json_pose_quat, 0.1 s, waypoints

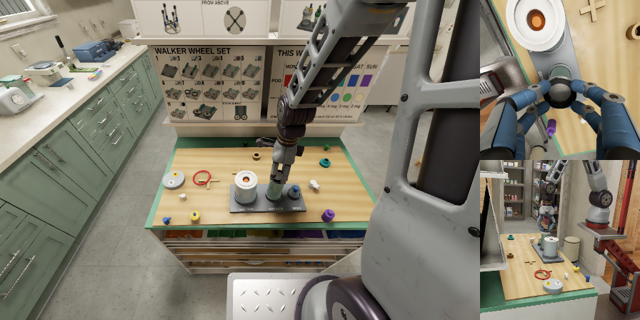R 596 54 170, -1 1 -100, 97 -26 -1, 28, tips 19 -20 146, 18 23 146, -18 25 146, -18 -25 146. Base. Head 0 47. Camera 206 190 657, 68 0 -73, 0 -100 0
{"arm": {"position": [0.596, 0.054, 0.170], "rotation": [0.006, -0.793, -0.610, 0.002], "gripper": 0.028, "thumb": [0.019, -0.020, 0.146], "index": [0.018, 0.023, 0.146], "middle": [-0.018, 0.025, 0.146], "ring": [-0.018, -0.025, 0.146]}, "base": [0.000, 0.000, 0.000], "head": [0.002, 0.822]}

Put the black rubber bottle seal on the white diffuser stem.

{"arm": {"position": [0.596, 0.053, 0.163], "rotation": [0.002, -0.793, -0.609, 0.002], "gripper": 0.013, "thumb": [0.018, -0.016, 0.144], "index": [0.018, 0.015, 0.144], "middle": [-0.018, 0.016, 0.144], "ring": [-0.018, -0.015, 0.144]}, "head": [0.001, 0.818]}
